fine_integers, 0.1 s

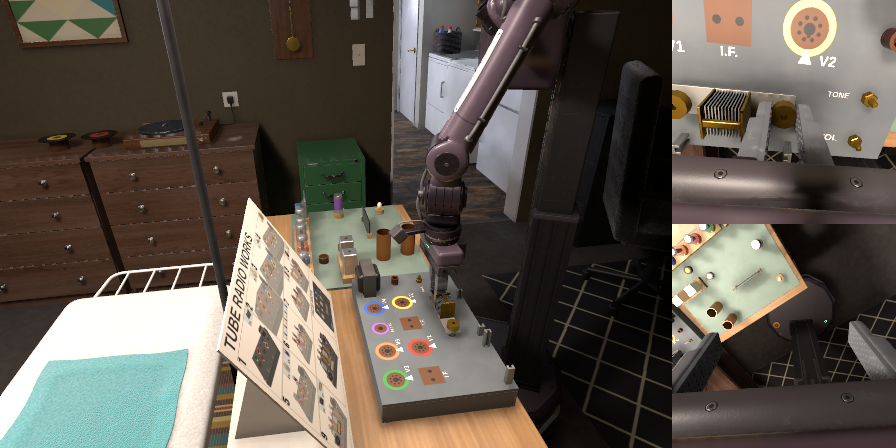R 436 88 574, 0 0 -100, 0 -100 0, 110. L 131 547 78, 0 0 -100, 48 -88 0, 21. Base. Camera 41 1250 595, 35 -81 -46, -93 -38 -5
43632,8816,57373,31391,18,-22,11000,13051,54711,7819,30404,7841,-54,2070,0,0,0

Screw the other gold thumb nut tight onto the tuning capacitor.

43589,8806,57389,31395,24,-16,11000,13017,54687,7830,31396,205,-75,1781,12,13,1
